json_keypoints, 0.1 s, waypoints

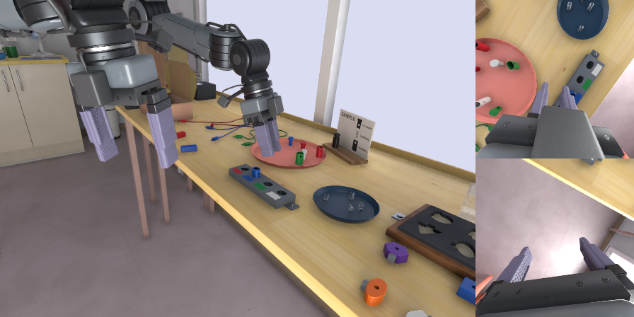R 386 39 164, 2 12 -99, 82 56 8, 94. L 300 359 71, 29 11 -95, 39 -92 1, 27. Base. Camera 752 -43 312, -75 52 -41, 56 83 1
{"right": {"points": [383.2, 24.6, 282.9, 338.8, 6.7, 158.9, 432.4, 71.1, 168.6]}, "left": {"points": [264.4, 344.9, 184.6, 308.8, 337.1, 70.9, 290.8, 380.2, 70.5]}, "base": [0.0, 0.0, 0.000]}

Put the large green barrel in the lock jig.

{"right": {"points": [383.2, 24.8, 282.9, 338.8, 6.9, 158.9, 432.4, 71.3, 168.6]}, "left": {"points": [266.3, 384.6, 181.3, 309.4, 400.6, 68.0, 273.0, 429.9, 68.0]}, "base": [0.4, -0.5, 0.000]}
